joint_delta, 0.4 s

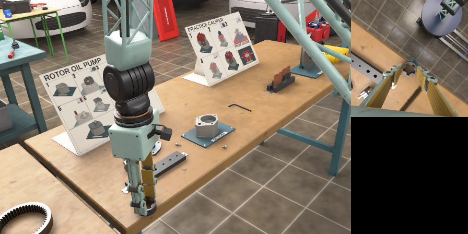R joints 0 44 126 0 11 -30, 639 -2 40, 0 0 -100, -50 87 0, 55. Torso joints 164. Base. Camera 60 378 644, 66 -58 -47, -68 -73 -6

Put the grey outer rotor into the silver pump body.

R552484472500543505490 B500500500
